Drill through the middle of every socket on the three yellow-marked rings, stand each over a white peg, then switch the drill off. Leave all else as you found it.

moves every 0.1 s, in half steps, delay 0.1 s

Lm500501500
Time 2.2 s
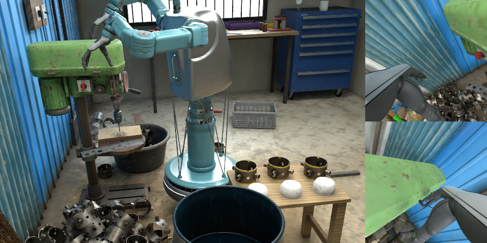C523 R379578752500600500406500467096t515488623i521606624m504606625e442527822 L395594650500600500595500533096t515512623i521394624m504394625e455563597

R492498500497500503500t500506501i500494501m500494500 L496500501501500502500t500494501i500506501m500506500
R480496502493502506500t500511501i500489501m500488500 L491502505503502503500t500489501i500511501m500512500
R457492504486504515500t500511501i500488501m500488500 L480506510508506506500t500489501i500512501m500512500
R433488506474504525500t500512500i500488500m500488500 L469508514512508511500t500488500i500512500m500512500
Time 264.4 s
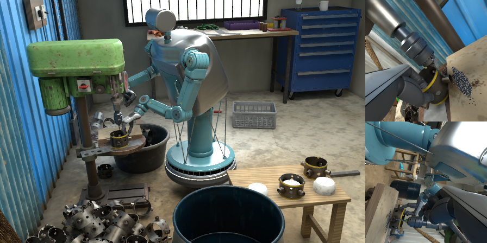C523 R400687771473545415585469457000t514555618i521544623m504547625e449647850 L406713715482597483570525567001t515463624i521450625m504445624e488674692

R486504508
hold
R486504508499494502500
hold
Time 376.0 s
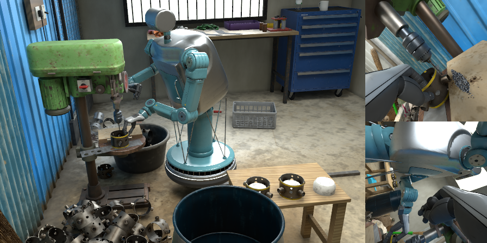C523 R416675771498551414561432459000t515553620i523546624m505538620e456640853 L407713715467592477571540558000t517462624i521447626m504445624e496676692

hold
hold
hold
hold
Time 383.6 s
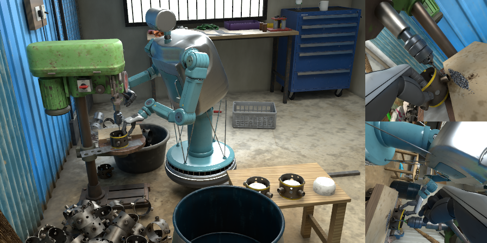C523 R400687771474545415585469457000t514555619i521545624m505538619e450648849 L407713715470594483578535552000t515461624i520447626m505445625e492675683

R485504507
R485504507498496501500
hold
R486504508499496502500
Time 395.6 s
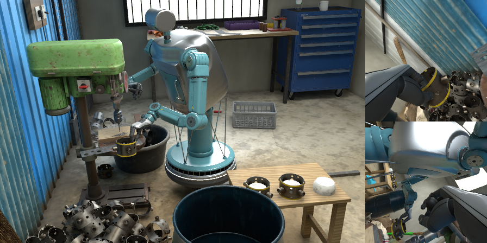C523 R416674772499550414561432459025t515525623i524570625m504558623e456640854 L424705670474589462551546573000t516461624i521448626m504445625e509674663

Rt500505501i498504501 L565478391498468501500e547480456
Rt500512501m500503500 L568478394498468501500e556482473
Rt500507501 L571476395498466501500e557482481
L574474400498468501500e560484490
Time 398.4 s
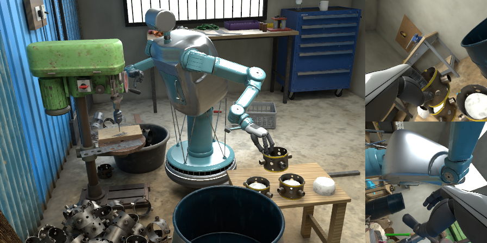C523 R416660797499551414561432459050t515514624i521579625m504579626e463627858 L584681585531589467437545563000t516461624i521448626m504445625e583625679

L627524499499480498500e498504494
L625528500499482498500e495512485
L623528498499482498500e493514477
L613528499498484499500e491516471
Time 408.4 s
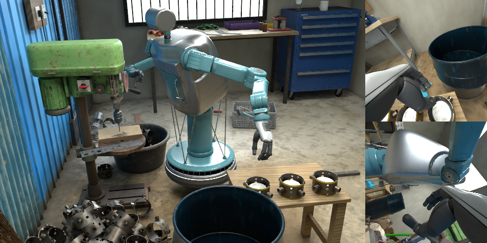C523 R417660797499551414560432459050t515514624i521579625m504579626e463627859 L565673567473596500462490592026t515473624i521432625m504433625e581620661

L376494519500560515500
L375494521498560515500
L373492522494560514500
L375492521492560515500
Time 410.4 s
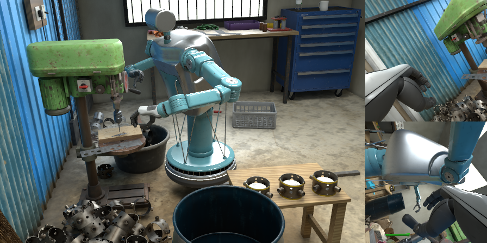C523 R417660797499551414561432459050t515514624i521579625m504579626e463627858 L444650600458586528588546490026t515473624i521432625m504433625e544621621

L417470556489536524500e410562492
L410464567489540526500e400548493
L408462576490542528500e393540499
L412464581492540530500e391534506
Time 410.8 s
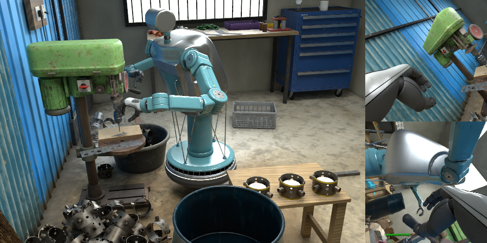C523 R417660797499551414561432459050t515514624i521579625m504579626e463627858 L429644610452582532575557466026t515473624i521432625m504433625e525634619

L415468586499538530500e396530515
L418470589503536530500e398524520
L424470594507534529500
L426474595511530528500
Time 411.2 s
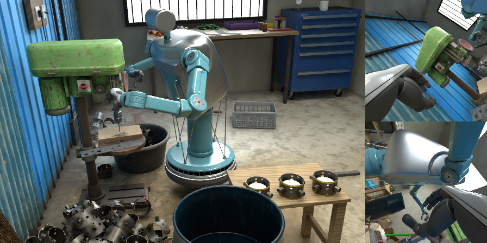C523 R417660797499551414561432459050t515514624i521579625m504579626e463627858 L408635631446571546544570444026t515473624i521432625m504433625e502640622

L428478599514526527500
L430482601520524525500
L431486602527520521500
L431492602532514517500e426520566
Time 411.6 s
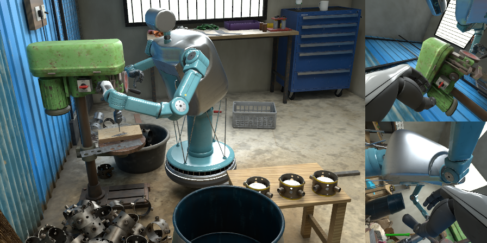C523 R417660797499551414561432459050t515514624i521579625m504579626e463627858 L394630650445557561520580444026t515473624i521432625m504433625e482645631

L429502603537508512500e438520571
L429514599541502504500e444522577
L432524587541498498500e455524578
L439526575538494493500
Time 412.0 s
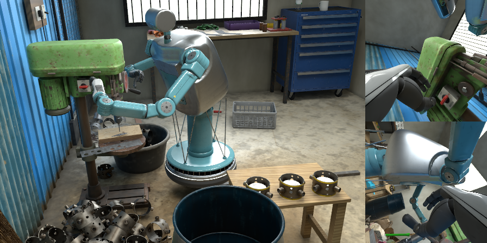C523 R417660797499551414561432459050t515514624i521579625m504579626e463627859 L377629676447530579506595469026t515473624i521432625m504433625e467649647

L455522553527494492500
L472514531517496495500
L487508512508496498500
L495504504
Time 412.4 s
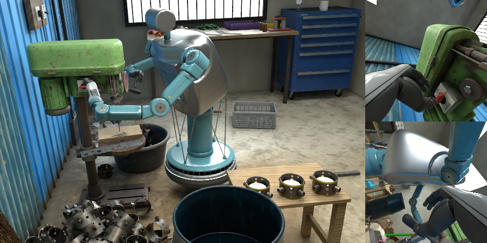C523 R417660797499551414561432459050t515514624i521579625m504579626e463627858 L367633688445515582511599490026t515473624i521432625m504433625e461652659

hold
hold
hold
hold
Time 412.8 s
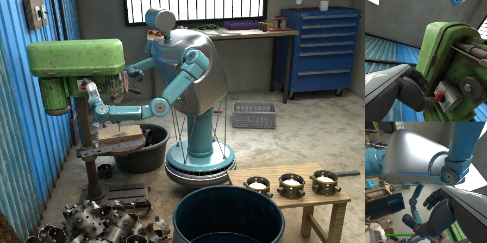C523 R417660797499551414561432459050t515514624i521579625m504579626e463627858 L366633688444514582511599491026t515473624i521432625m504433625e461652660

hold
hold
hold
L498500507
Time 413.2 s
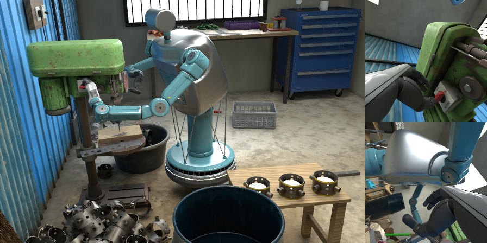C523 R417660797499551414561432459050t515514624i521579625m504579626e463627858 L366633688444514582511599491026t515473624i521432625m504433625e461652660

L494500514
L488502522e492494507
L485502526e489490503
L485502527502500501500e488488502
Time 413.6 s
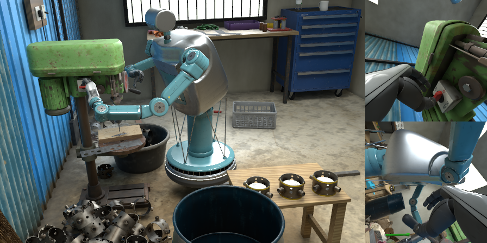C523 R417660797499551414561432459050t515514624i521579625m504579626e463627858 L365633691444514582511599490026t515473624i521432625m504433625e460652661

L485502526e488488502
L485502521500500500500e489490503
L488504516t500497500i500503500m500502500e489492505
L491502511t500495500i500505500m500505500e492492502
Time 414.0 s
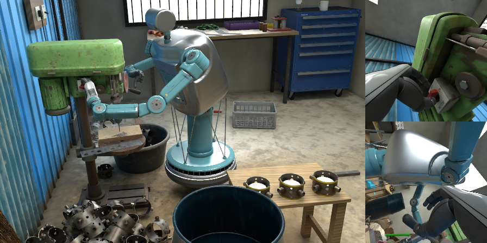C523 R417660797499551414561432459050t515514624i521579625m504579626e463627858 L362634696445513582511599491026t515473624i521432625m504433625e458649662

L496500507t500495500i500505500e496494499
Lt500496500i500505500m500505500e499498498
L498502501t500496500i500505500m500505500
Lt500496500i500506500m500505500
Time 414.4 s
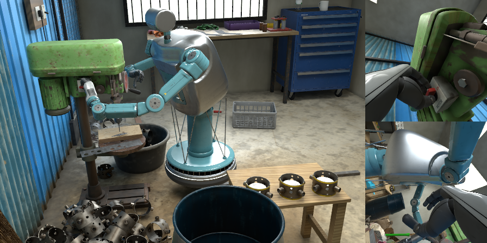C523 R417660797499551414561432459050t515514624i521579625m504579626e463627858 L361634698444514582511599491016t515469624i521438626m504438625e457648662

Lt500496500i500501500m500505500
Lt500496500m500502500
L501502502499500496500t500494498i499506498m500502499
L498498501499500477500t500494498i499508498
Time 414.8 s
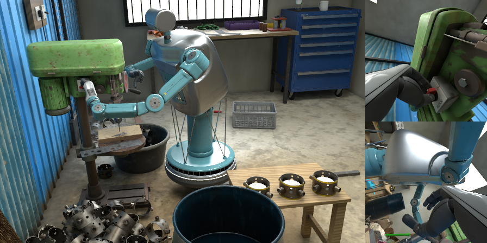C523 R417660797499551414561432459050t515514624i521579625m504579626e463627858 L360634698444513582511599491010t515466625i522440626m504442626e456648662

L498492501499500454500t501492497i499510497m500504498
L494490502498500432500t501491497
L490488503498500417500i500506498e517442405
L489486503499500408500t503489497i500504499e496392397
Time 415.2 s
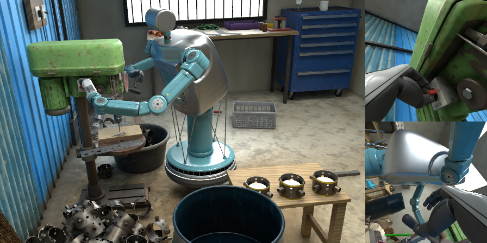C523 R417659797499551414561432459050t515514624i521579625m504579626e463627858 L360633698452530582540591490009t513467625i521444625m504441625e461648653

L489488503500500404500t504487496m501506498e477352417
L486490502500498404500
L486494502498498411500t503486496i499505499
L486496502498498423500
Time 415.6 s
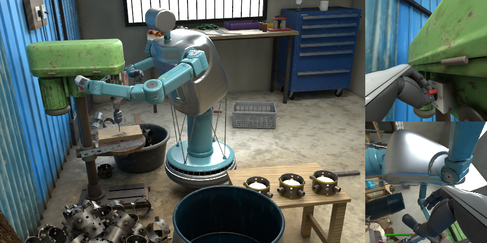C523 R417659797499551414561432459050t515514624i521579625m504579626e463627858 L359632698482554582589545490008t515466624i521445625m504441626e457621637

L490498501499500440500t501489497
L495498504500500465500t500497499i500503498m500501499
Lt498503500i501503498m500498500
Lt498504500i501501499m500497500
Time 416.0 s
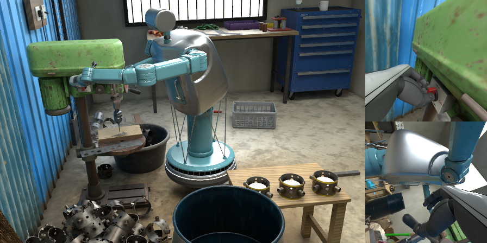C523 R417660797499551414560432459050t515514624i521579625m504579626e463627859 L357631698506558582600503491007t517464624i521442626m505442625e450605643

Lt499504500i500500499m500497500
L503498503t499504500i500500499m500497500
Lt500506500i500494499m500494500
Lt500510500i500487500m500490500
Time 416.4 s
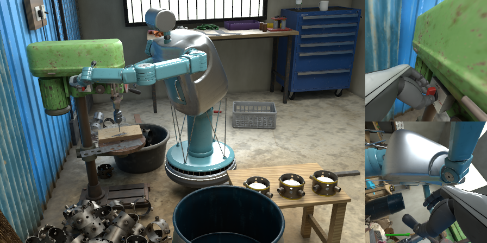C523 R417660797499551414561432459050t515514624i521579625m504579626e463627858 L357631698506558581600502491014t515468624i521440625m505439625e449605643

Lt500515500i500479499m500486500
Lt500517500i500481500m500484500
Lt500511500i500489500
Li500496501
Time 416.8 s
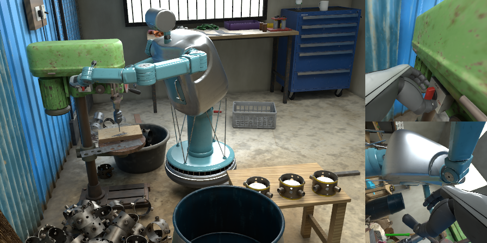C523 R417660797499551414561432459050t515514624i521579625m504579626e463627858 L358631698506558581600503491039t515480624i521425625m505427625e449605643

hold
hold
hold
hold
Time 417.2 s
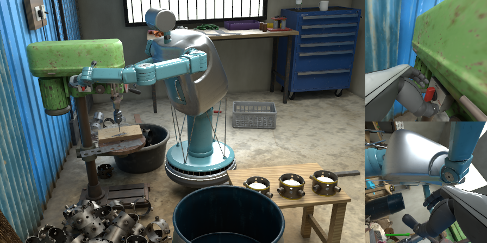C523 R417660797499551414561432459050t515514624i521579625m504579626e463627858 L358631698506558582600503491055t515488624i521417625m505418625e449605643

L499498498
L499494490
L499486482
L498480471
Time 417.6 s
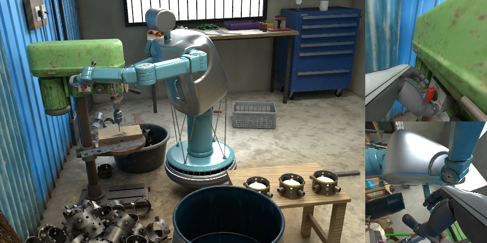C523 R417660797499551414561432459050t515514624i521579625m504579626e463627858 L358631697506558582600503490055t515488624i521417625m505418625e449605643

L499476463
L511476455
L529480450
L545490447
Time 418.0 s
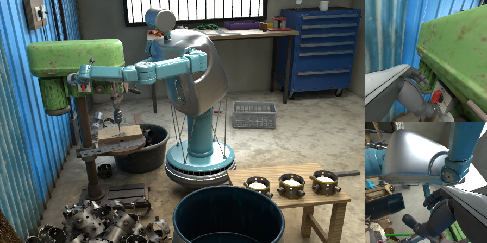C523 R417660797499551414561432459050t515514624i521579625m504579626e463627858 L358627691506558582600503491055t515488624i521417625m505418625e451603641

L557498445
L564500443
L568498442
L563500445
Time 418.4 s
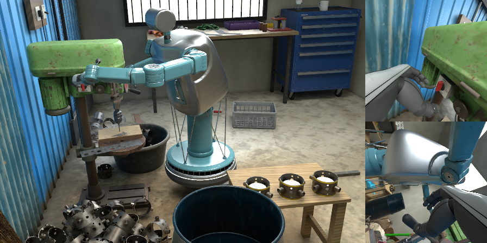C523 R417660797499551414561432459050t515514624i521579625m504579626e463627858 L368625680506558581600503491055t515488624i521417625m505418625e462604629

L555502454
L543500464
L530500474
L515500487
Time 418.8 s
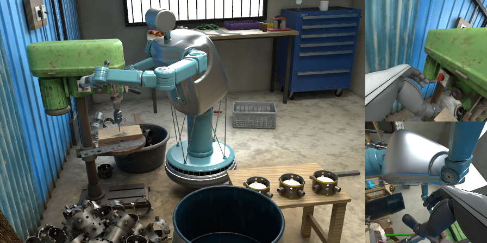C523 R417660797499551414561432459050t515514624i521579625m504579626e463627858 L381625668506558582600503491055t515488624i521417625m505418625e474605621

L505500496
hold
hold
hold
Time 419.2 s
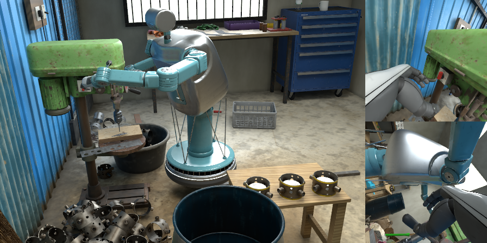C523 R417660797499551414561432459050t515514624i521579625m504579626e463627858 L383625666506558582600503491055t515488624i521417625m505418625e476605620

hold
hold
hold
hold
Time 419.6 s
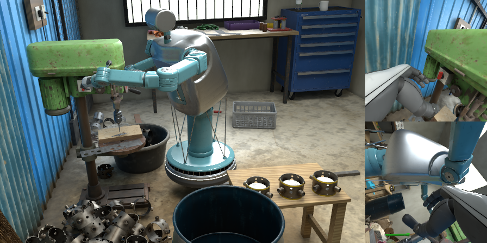C523 R417660797499551414561432459050t515514624i521579625m504579626e463627858 L383625666506558582600503490055t515488624i521417625m505418625e476605620

hold
hold
hold
hold
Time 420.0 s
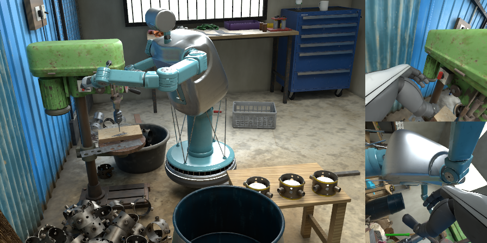C523 R417660797499551414561432459050t515514624i521579625m504579626e463627858 L383625666506558582600503490055t515488624i521417625m505418625e476605620

done
